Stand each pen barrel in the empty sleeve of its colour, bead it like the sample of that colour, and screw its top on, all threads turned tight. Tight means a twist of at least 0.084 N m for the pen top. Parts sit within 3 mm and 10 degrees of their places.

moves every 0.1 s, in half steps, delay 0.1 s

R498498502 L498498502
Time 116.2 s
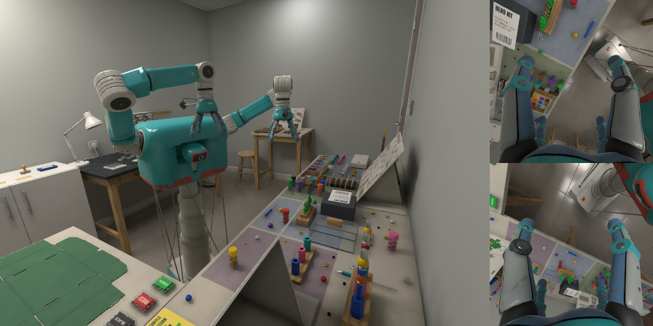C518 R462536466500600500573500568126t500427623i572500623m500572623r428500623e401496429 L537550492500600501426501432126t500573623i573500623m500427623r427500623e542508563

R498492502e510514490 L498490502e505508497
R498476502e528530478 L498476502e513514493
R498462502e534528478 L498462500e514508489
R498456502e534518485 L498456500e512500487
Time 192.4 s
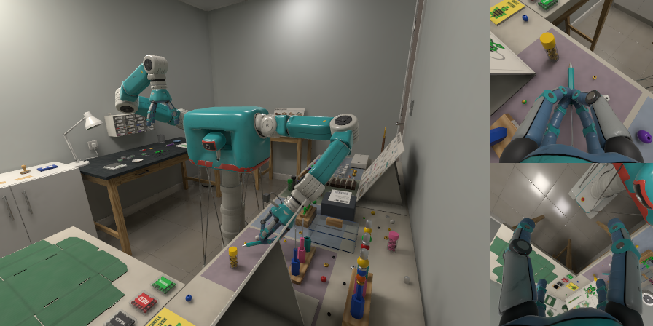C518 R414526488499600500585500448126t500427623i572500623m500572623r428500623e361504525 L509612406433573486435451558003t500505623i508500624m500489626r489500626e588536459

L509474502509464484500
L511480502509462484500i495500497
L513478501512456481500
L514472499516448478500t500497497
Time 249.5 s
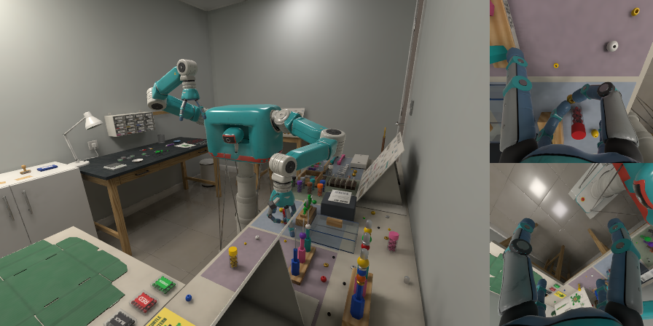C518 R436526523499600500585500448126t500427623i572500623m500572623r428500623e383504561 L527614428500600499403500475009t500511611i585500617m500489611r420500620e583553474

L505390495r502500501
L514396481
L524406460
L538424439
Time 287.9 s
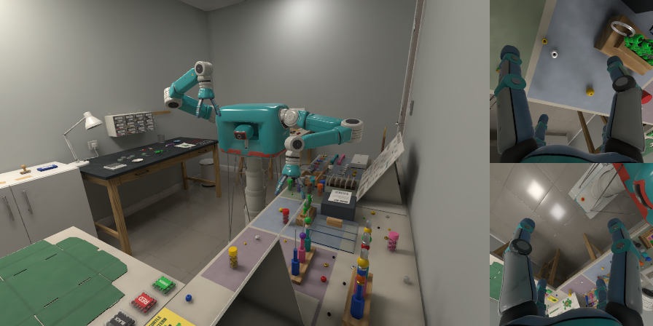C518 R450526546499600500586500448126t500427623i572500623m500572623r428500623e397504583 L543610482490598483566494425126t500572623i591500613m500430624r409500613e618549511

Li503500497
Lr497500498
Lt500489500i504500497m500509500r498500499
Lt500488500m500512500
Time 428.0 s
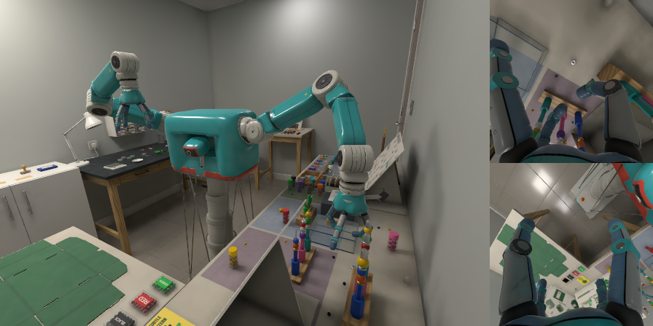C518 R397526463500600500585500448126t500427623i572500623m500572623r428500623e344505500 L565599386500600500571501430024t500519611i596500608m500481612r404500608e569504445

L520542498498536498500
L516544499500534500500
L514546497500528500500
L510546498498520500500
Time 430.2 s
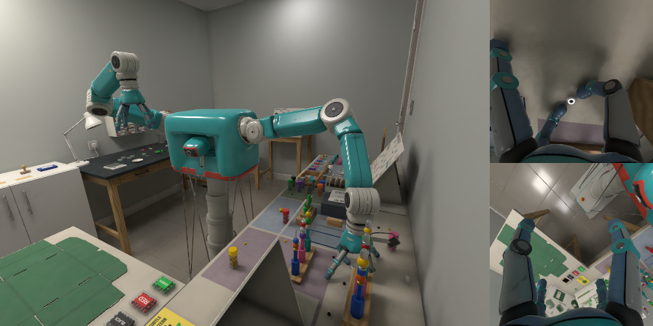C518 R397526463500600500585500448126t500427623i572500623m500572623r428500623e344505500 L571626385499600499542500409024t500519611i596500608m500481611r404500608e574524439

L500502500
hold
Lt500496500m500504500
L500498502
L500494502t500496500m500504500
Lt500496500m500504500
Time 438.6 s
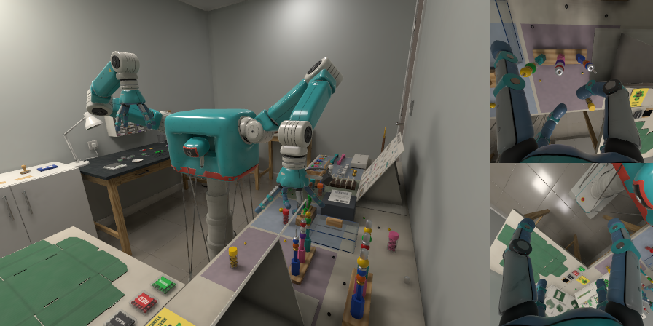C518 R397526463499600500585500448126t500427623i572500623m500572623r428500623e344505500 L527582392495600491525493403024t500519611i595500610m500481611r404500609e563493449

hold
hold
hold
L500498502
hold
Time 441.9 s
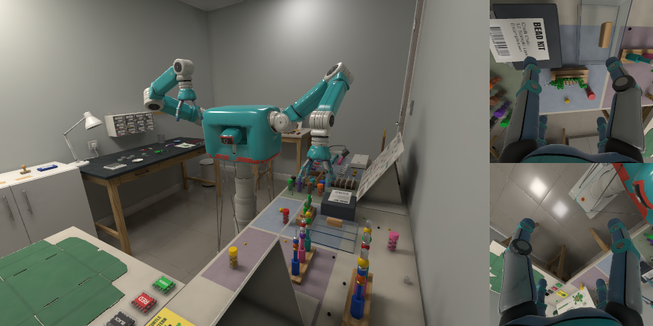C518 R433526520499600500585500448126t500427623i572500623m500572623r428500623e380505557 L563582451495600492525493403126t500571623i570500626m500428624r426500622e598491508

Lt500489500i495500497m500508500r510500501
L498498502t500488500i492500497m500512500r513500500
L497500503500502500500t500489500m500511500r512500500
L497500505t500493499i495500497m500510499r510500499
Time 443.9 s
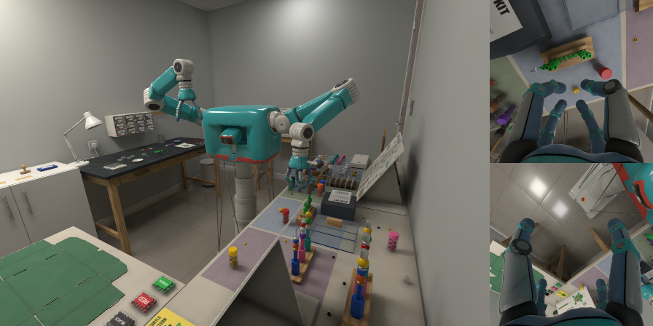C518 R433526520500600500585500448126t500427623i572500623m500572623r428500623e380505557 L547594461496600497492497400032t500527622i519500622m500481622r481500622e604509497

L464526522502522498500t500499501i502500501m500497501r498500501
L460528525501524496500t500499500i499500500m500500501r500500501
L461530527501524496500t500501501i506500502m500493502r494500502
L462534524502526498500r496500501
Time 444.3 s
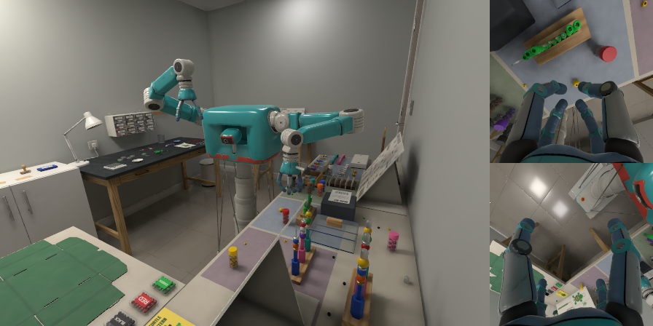C518 R433526520500600500585500448126t500427623i572500623m500572623r428500623e380504557 L538600466498600498476498403027t500523623i519500622m500482622r481500622e607537491

L471540518502524498500m500496501
L486544511502518498500i502500501r498500501
L497542505502512500500
L500536502500506500500
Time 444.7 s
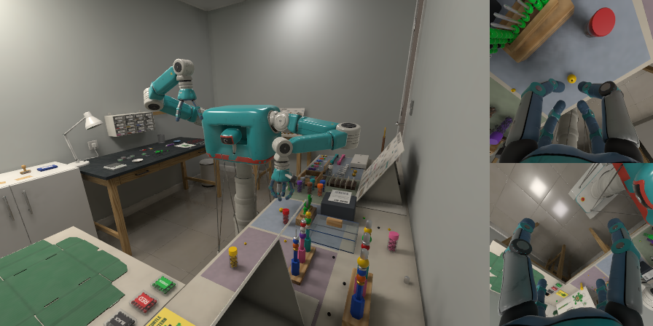C518 R433526520499600500585500448126t500427623i572500623m500572623r428500623e380504557 L532609469500600500459500409031t500522623i522500623m500478623r478500623e602550486

L502522500
L500508500
hold
hold
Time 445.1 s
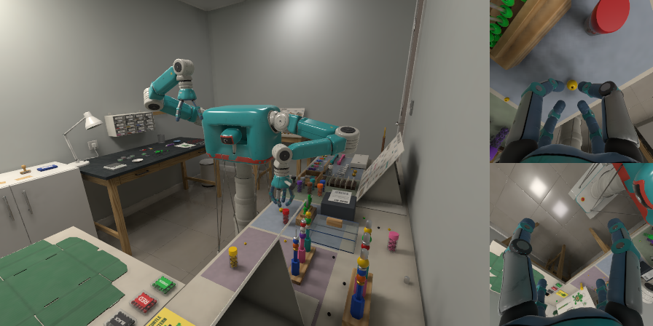C518 R433526520499600500585500448126t500427623i572500623m500572623r428500623e380504557 L532615469500600500457500410032t500523623i523500623m500477623r477500623e602554487

hold
hold
hold
L502498502
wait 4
L500514500
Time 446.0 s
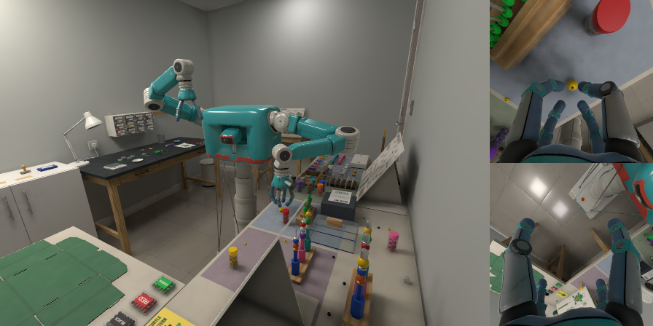C518 R433526520499600500585500448126t500427623i572500623m500572623r428500623e380504557 L532615469500600500457500410032t500523623i523500623m500477623r477500623e602554487

L500530498
L500530498
L500524500
L500516500
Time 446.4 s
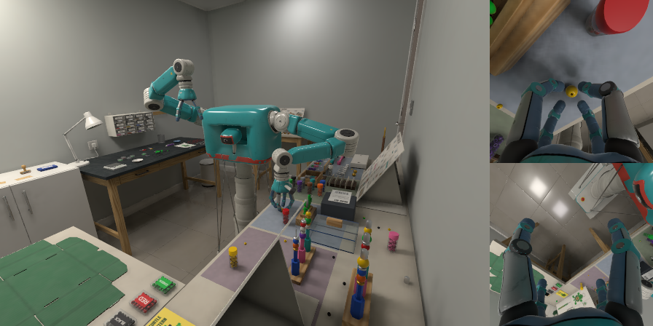C518 R433526520499600500585500448126t500427623i572500623m500572623r428500623e380504557 L532620469500600500457500410032t500523623i523500623m500477623r477500623e602557487

L500512500
hold
hold
hold
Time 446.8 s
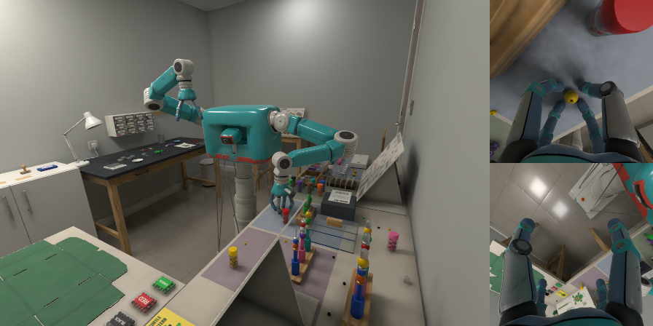C518 R433526520499600500585500448126t500427623i572500623m500572623r428500623e380504557 L532623469500600500457500410032t500523623i523500623m500477623r477500623e601559487

Lt500496500i495500500m500505500r505500500
hold
Lt500496501i495500500m500505500r505500500
Lt500496501i495500500m500505500r506500500
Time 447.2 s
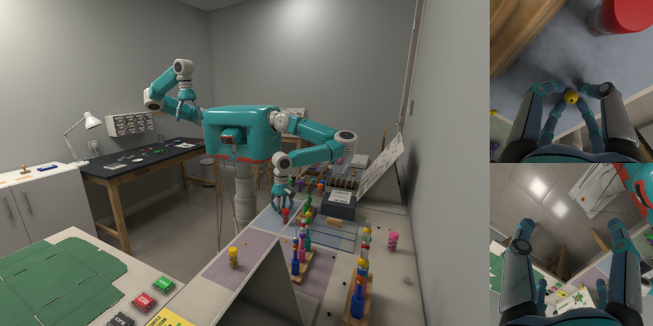C518 R433526520499600500585500448126t500427623i572500623m500572623r428500623e380504557 L532623469500600500457500410026t500520623i520500623m500480623r480500623e601559487

Lt500495500i495500500m500505500r505500500
Lt500494500i495500500m500505500r506500500
L502502502t500494500i495500500m500505500r506500500
Lt500498499i498500499m500502499r503500499
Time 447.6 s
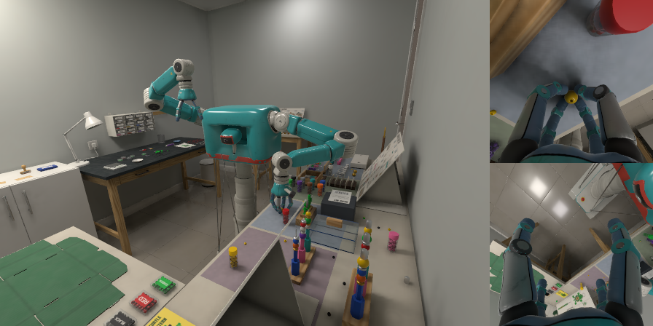C518 R433526520500600500585500448126t500427623i572500623m500572623r428500623e380504557 L532623469500600500457500410017t500515624i516500623m500484623r485500624e601559487

Lt500495497i493500496m500508496r507500496
Lt500492495i489500494m500512494r511500494
Lm500511495
Lt500493496m500510495
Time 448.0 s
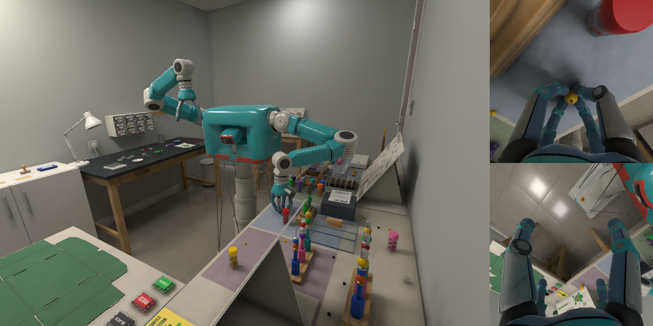C518 R433526520500600500585500448126t500427623i572500623m500572623r428500623e380504557 L532623469500600500457500410015t500514623i515500623m500485623r486500623e601559487

hold
hold
L502492502
L502480502
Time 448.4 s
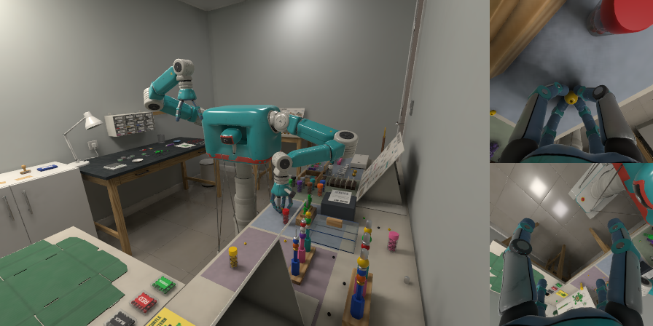C518 R433526520500600500585500448126t500427623i572500623m500572623r428500623e380504557 L532623469500600500457500410015t500514623i514500623m500486623r486500623e601559487

L500468500
L498460502
L500448502
L502438502
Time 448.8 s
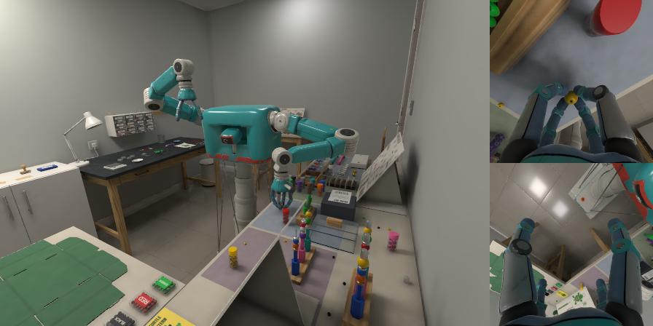C518 R433526520499600500585500448126t500427623i572500623m500572623r428500623e380504557 L532617469500600500457500410015t500514623i514500623m500486623r486500623e602555487

L500444500
L500458500
L500476502
hold
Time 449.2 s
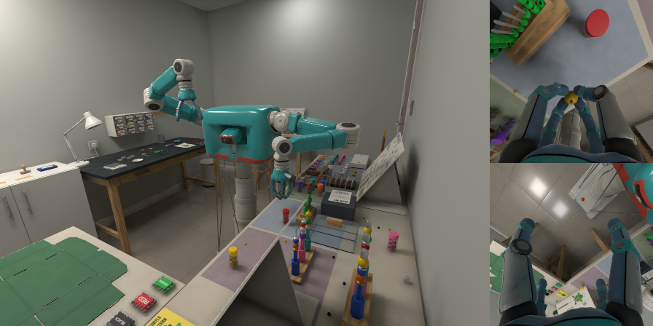C518 R433526520499600500585500448126t500427623i572500623m500572623r428500623e380504557 L532606469500600500457500410015t500514623i514500623m500486623r486500623e602548486

hold
hold
hold
hold
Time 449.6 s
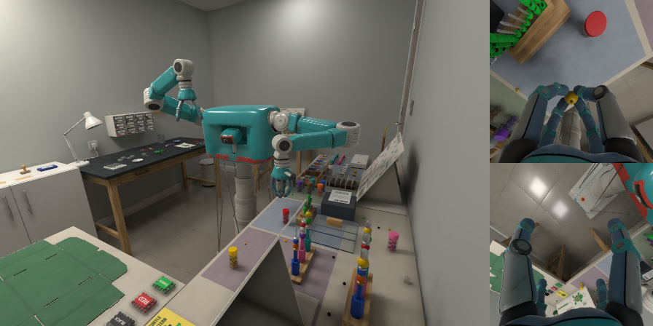C518 R433526520499600500585500448126t500427623i572500623m500572623r428500623e380504557 L532605469500600500457500410015t500514623i514500623m500486623r486500623e602548486

L500498500
hold
hold
hold
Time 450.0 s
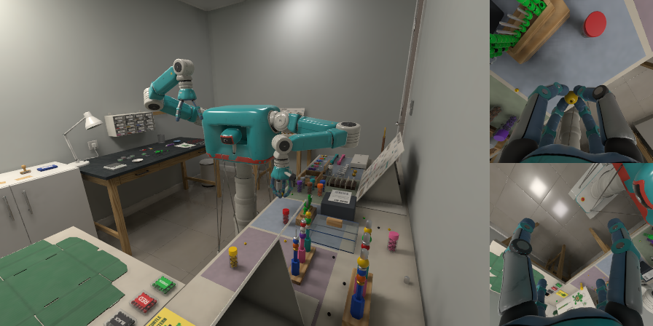C518 R433526520499600500585500448126t500427623i572500623m500572623r428500623e380504557 L532605469500600500457500410015t500514623i514500623m500486623r486500623e602548486

B503500500
B514500500
B527500500
B539500501
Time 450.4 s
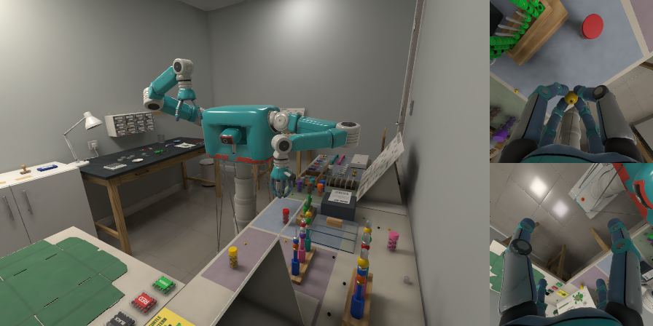C518 R432525519499600500585500448126t500427623i572500623m500572623r428500623e378504555 L532605468500600500457500410015t500514623i514500623m500486623r486500623e601548483

B549500501
B555500501
B557500502
B556500502
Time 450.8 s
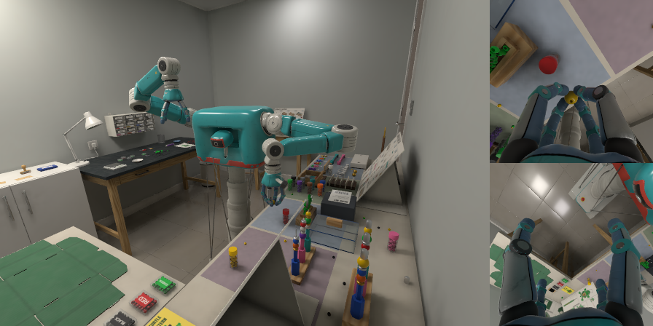C518 R422526503499600500585500448126t500427623i572500623m500572623r428500623e367504537 L521605452500600500457500410015t500514623i514500623m500486623r486500623e590548466

B551500502
B542500502
B529500502
L503496505 B515500501
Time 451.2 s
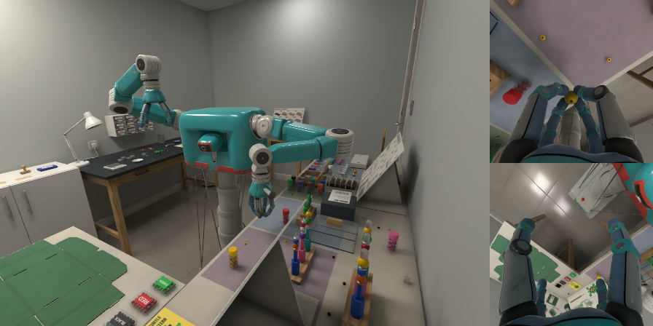C518 R408526481500600500585500448126t500427623i572500623m500572623r428500623e356504519 L508606430500600500457500410015t500514623i514500623m500486623r486500623e578548448

hold
hold
hold
hold
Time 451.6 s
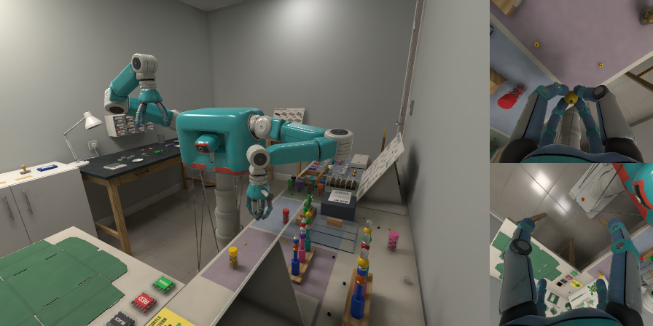C518 R407525478499600500585500448126t500427623i572500623m500572623r428500623e354504515 L507605428500600500457500410015t500514623i514500623m500486623r486500623e577548445

hold
hold
L510482479500490500500 B500500500
L521468455498478502500
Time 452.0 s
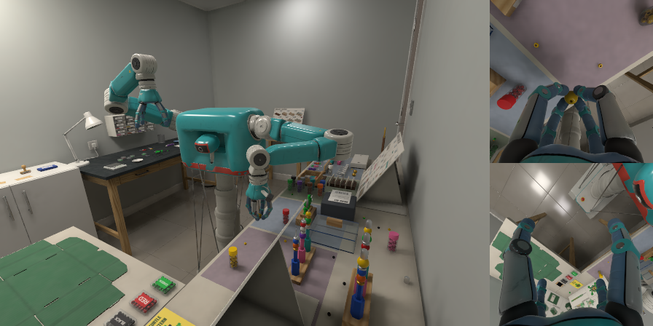C518 R407526478499600500585500448126t500427623i572500623m500572623r428500623e354504515 L507605427500600500457500410015t500514623i514500623m500486623r486500623e577548445

L528458439498472502500
L533452434498468502500
L534450429498466502500
L534450427498464502500
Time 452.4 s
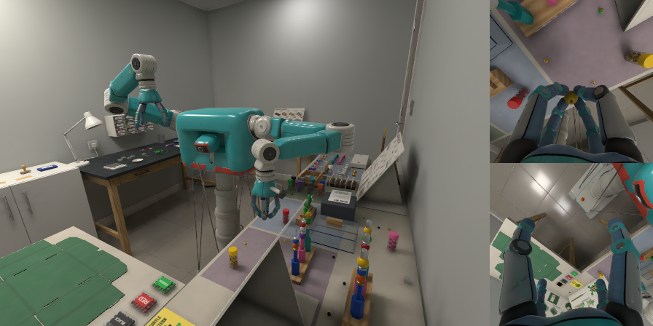C518 R407526478499600500585500448126t500427623i572500623m500572623r428500623e354504515 L512597415499600499476499403014t500514623i514500623m500486623r486500623e578541446

L533450425498464502500
L536448427497466503500
L534448429497466503500
L534450429497466503500
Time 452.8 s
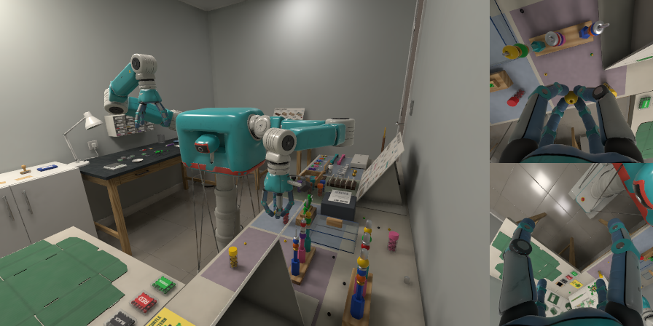C518 R407526478499600500585500448126t500427623i572500623m500572623r428500623e354504515 L520587398497600497503497400014t500514623i514500623m500486623r486500623e578537445

L532458432498468500500
L529468436498472500500
L521490455498482500500
L515510472
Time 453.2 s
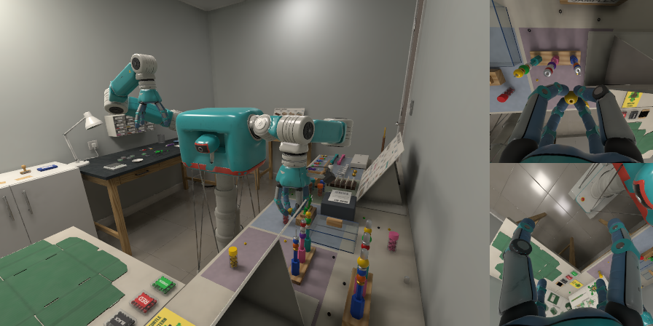C518 R407526478499600500585500448126t500427623i572500623m500572623r428500623e354504515 L527578383497600495528496404014t500514623i514500623m500486623r486500623e573537441

L508510488
hold
hold
L500498502
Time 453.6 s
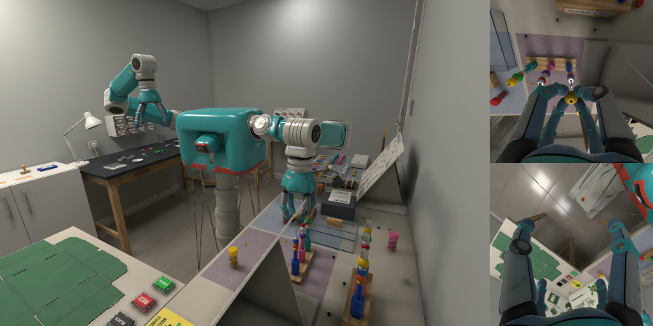C518 R407526478499600500585500448126t500427623i572500623m500572623r428500623e354504515 L529579379497600495530496405014t500514623i514500623m500486623r486500623e572539440

hold
hold
hold
L500510498
L499522496502500498500
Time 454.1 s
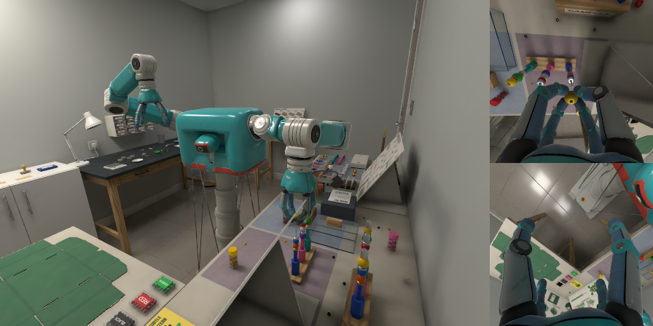C518 R407526478499600500585500448126t500427623i572500623m500572623r428500623e354504515 L529580379497600494530495405014t500514623i514500623m500486623r486500623e572539440

L500524498
L500518500
L500518502
L502518502
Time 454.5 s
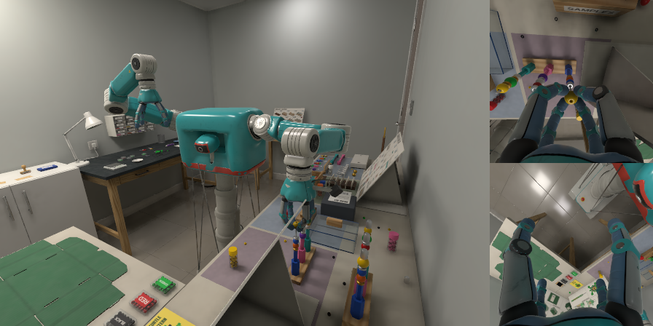C518 R407526478499600500585500448126t500427623i572500623m500572623r428500623e354504515 L529585378498600495530496405014t500514623i514500623m500486623r486500623e571541439

L502522500
L500522500
L500514502
hold
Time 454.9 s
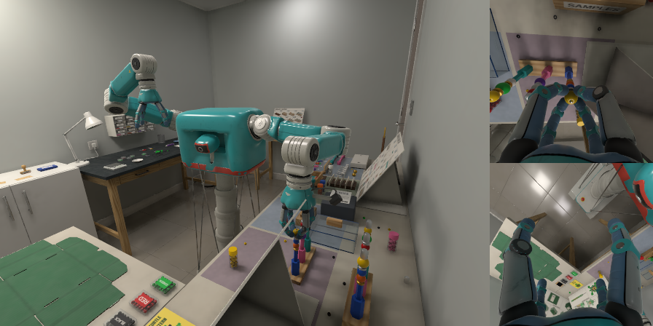C518 R407526478499600500585500448126t500427623i572500623m500572623r428500623e354504515 L529590378498600495530496405014t500514623i514500623m500486623r486500623e572543439

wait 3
Lt500495498i493500497m501507497r508500496
Lt500498499i498500499m500503499r503500499
Lt500501500i501500500m500499500r499500500
Lt500502500i502500500m500498500r498500500
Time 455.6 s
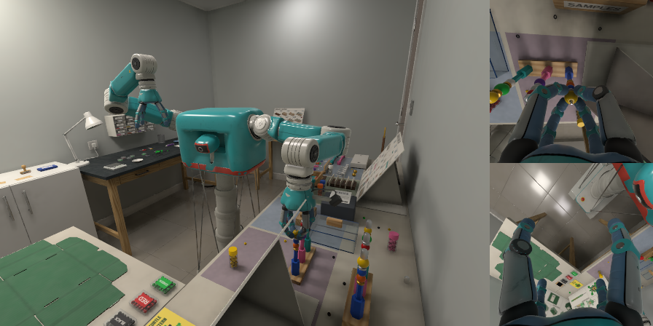C518 R407526478499600500585500448126t500427623i572500623m500572623r428500623e354504515 L529591378498600495530496405016t500514623i515500623m500485623r486500623e572543439

Lt500503500i503500500m500497500r497500500
Lt500504500i504500500m500496500r496500500
Lt500506500i505500500m500495500r494500500
hold
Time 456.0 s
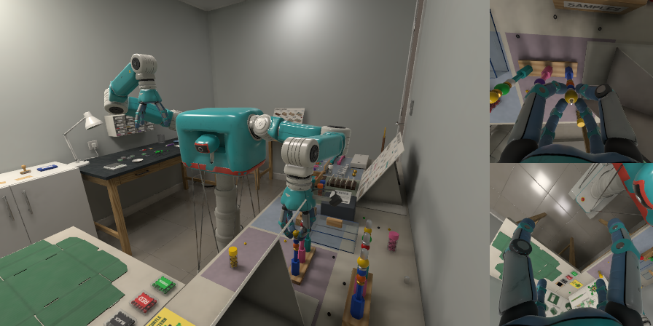C518 R407526478499600500585500448126t500427623i572500623m500572623r428500623e354504515 L529591378498600495530496405023t500518623i519500623m500482623r482500623e572543439

Lm500497500
hold
Li501500500
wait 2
L502468502t500495500i495500500m500505500r505500500
L507440503500502500500
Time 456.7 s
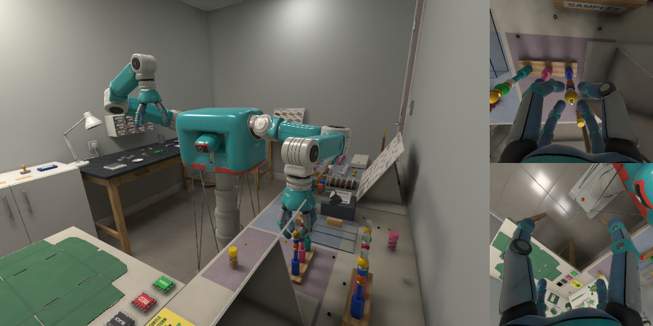C518 R407526478499600500585500448126t500427623i572500623m500572623r428500623e354504515 L529591378498600495530496405031t500522623i522500623m500478623r478500623e572543439

L529438510502514500500t500497500i497500500m500503500r502500500
L555452519503530497500t500496499i494500498m500506498r507500498
L579468526505544495500t500499500i499500500m500501500r501500500
L592480529505554495500t500496499i495500498m500505498r506500498
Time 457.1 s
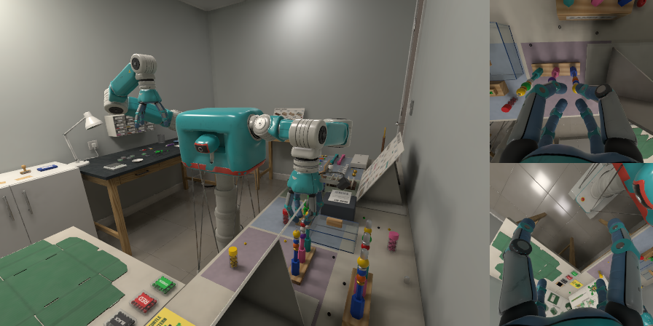C518 R407526478500600500585500448126t500427623i572500623m500572623r428500623e354504515 L535579380499600497519497402021t500517623i517500623m500483623r483500623e575536442

L598488526505558493500t500501501i501500501m500499501r499500501
L598498520505558493500
L596514510504558491500t500502500m500498501
L594528498502558491500
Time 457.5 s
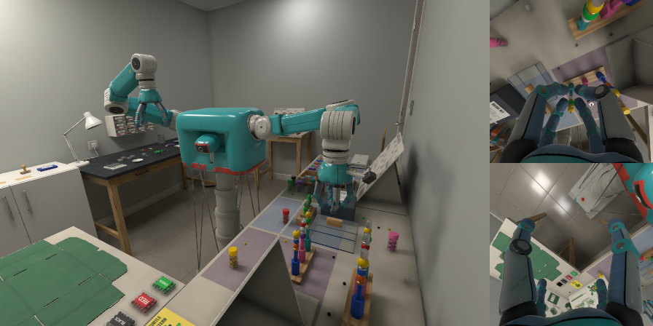C518 R407526478500600500585500448126t500427623i572500623m500572623r428500623e354504515 L556577386503600501477502403019t500516623i516500623m500484623r485500623e581522453

L587542486502558491500r499500500
L581554479500560490500
L574564472500560490500
L569564469498558490500
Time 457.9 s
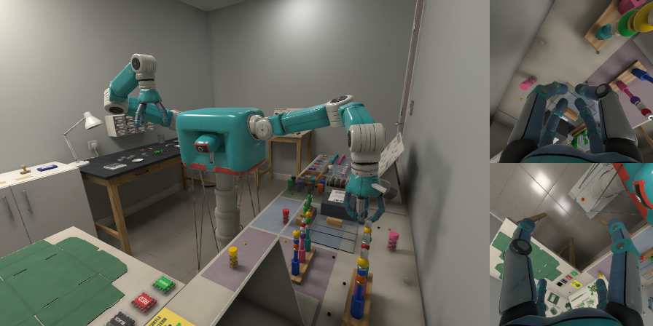C518 R407526478500600500585500448126t500427623i572500623m500572623r428500623e354504515 L576586383509600500437506422020t500517623i516500623m500483623r483500623e582522454

L564568466498558490500
L562568466496556491500
L555568470496550491500
L546564476496540493500
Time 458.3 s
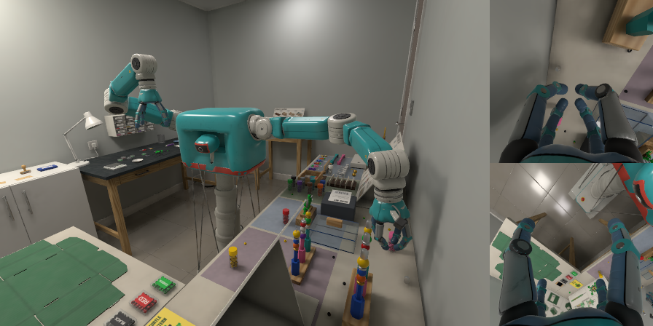C518 R407526478500600500585500448126t500427623i572500623m500572623r428500623e354504515 L590602376514599494411510456020t500517623i517500623m500483623r483500623e582537451

L530552486497524497500
L515538493
L505518497
hold
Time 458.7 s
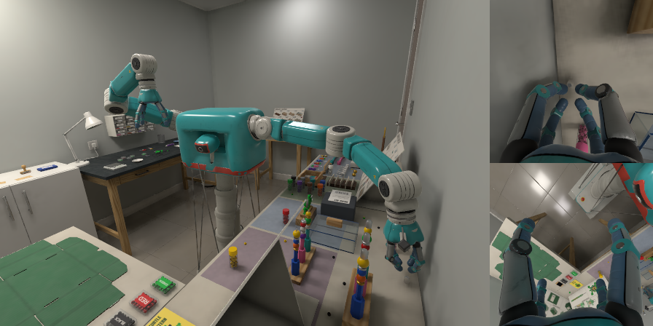C518 R407526478499600500585500448126t500427623i572500623m500572623r428500623e354504515 L597613372516598490404513474020t500517623i517500623m500483623r483500623e580547448

hold
hold
L500498502
hold
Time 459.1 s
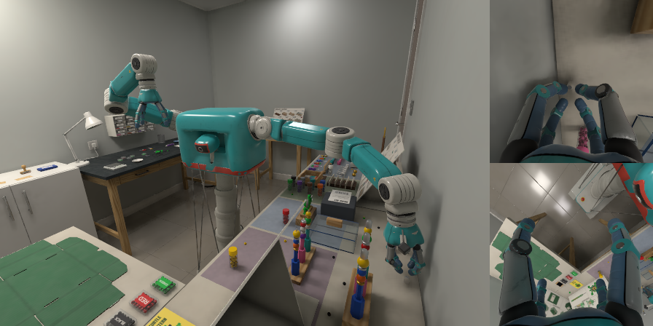C518 R407526478499600500585500448126t500427623i572500623m500572623r428500623e354504515 L598615372516598489404513474020t500517623i517500623m500483623r483500623e580547448

hold
hold
L502514498497500497500
L503528495496500493500
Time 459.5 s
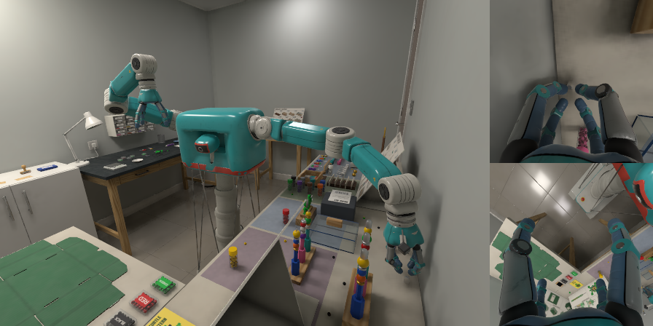C518 R407526478499600500585500448126t500427623i572500623m500572623r428500623e354504515 L598615372516598489404513474020t500517623i517500623m500483623r483500623e580547448

L503530497
L505522497
L504516499
L504512501
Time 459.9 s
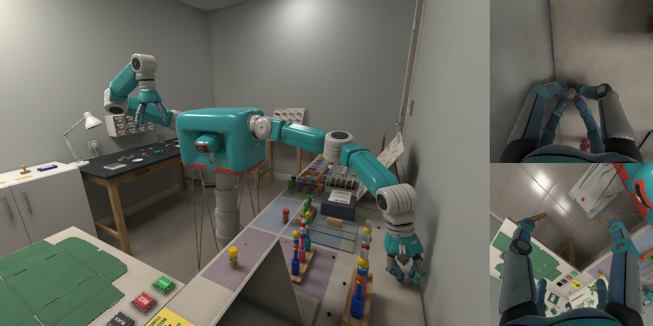C518 R407526478499600500585500448126t500427623i572500623m500572623r428500623e354504515 L599621371519597488405515474020t500517623i517500623m500483623r483500623e578551447

L502504500
hold
hold
Lt500496500i495500500m500505500r504500500
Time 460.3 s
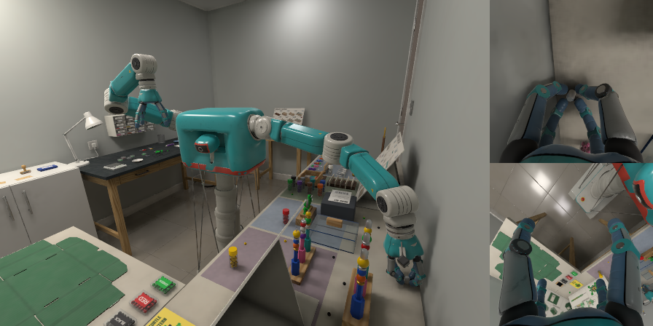C518 R407526478500600500585500448126t500427623i572500623m500572623r428500623e354504515 L599622371519597488405516474020t500517623i517500623m500483623r484500623e578552446

hold
Lt500496501i495500500m500505500r504500501
Lt500496501i494500500m500506500r504500501
Lt500496500i494500499m500506499r505500500
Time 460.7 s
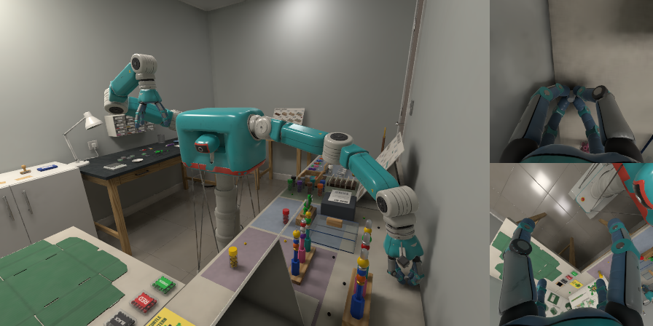C518 R407526478500600500585500448126t500427623i572500623m500572623r428500623e354504515 L599622371519597488405515474011t500512623i512500624m500488624r488500623e578552446

L502502502i499500499m500501499r501500499
Lt500496497i493500496m500506496r506500496
Lt500493496i488500493m500512493r511500494
hold
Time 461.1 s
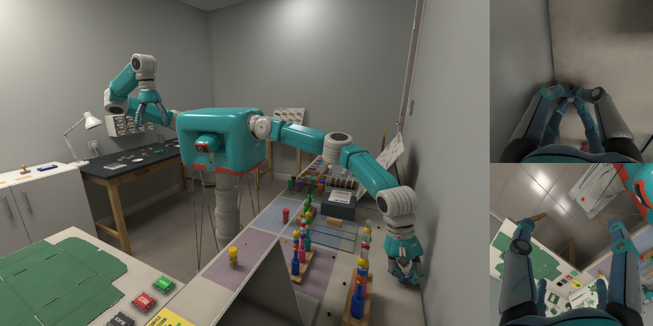C518 R407526478500600500585500448126t500427623i572500623m500572623r428500623e354504515 L599622371519597488405515474008t500511623i511500623m500489623r489500623e578552446

hold
L498490502
L497478505m500510495
L497464505
